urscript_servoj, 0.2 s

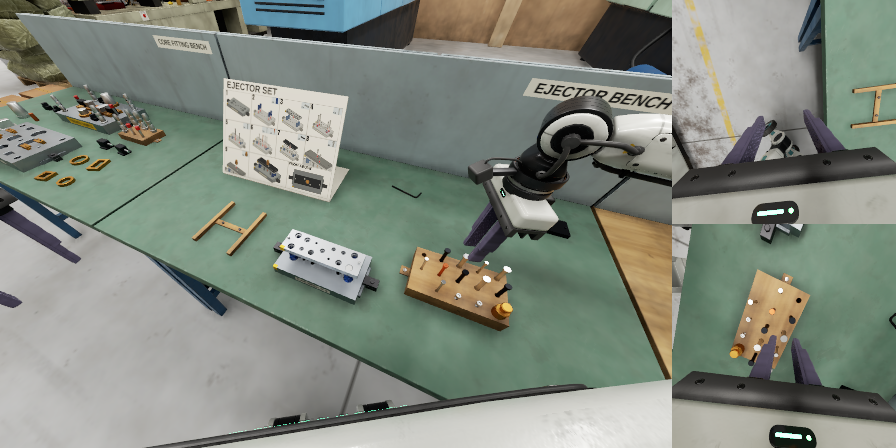R joints 105 73 -104 119 -87 87 -29, 383 -330 107, 1 1 -100, 97 -26 1, 29. L joints 85 83 -71 108 94 -104 85, 376 441 171, 0 0 -100, 87 -50 0, 72. Torso joints 329. Base. Head -7 49. Camera 148 -9 495, 65 -8 -75, -12 -99 0
servoj([1.8281, 1.2726, -1.8232, 2.0808, -1.5098, 1.5198, -0.5102]) # right
rq_move(198) # right
servoj([1.4855, 1.4569, -1.2313, 1.8907, 1.6415, -1.8130, 1.4890]) # left
rq_move(112) # left
set_torso([0.329])
set_base([0.000, 0.000, 0.0000])
set_head([-0.1191, 0.8512])

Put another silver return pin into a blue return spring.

servoj([1.8145, 1.2660, -1.8297, 2.0836, -1.5260, 1.5090, -0.4920]) # right
servoj([1.4858, 1.4567, -1.2313, 1.8915, 1.6414, -1.8136, 1.4897]) # left
set_base([0.000, 0.000, -0.0002])
